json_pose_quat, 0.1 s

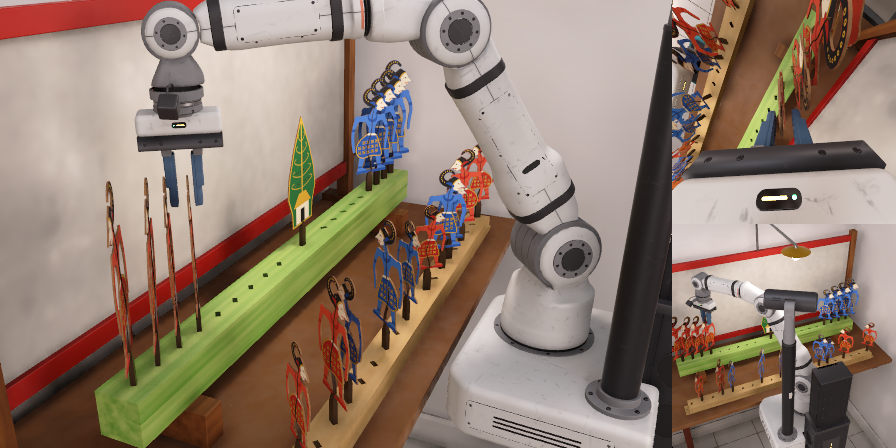R 508 364 1140, -2 0 -100, 79 62 -1, 22. Base. Camera -90 1073 1468, 42 -82 -38, -89 -46 0
{"arm": {"position": [0.508, 0.364, 1.140], "rotation": [0.008, -0.438, -0.899, 0.002], "gripper": 0.022}, "base": [0.000, 0.000, 0.000]}

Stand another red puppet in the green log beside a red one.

{"arm": {"position": [0.506, 0.364, 1.174], "rotation": [0.008, -0.438, -0.899, 0.001]}}
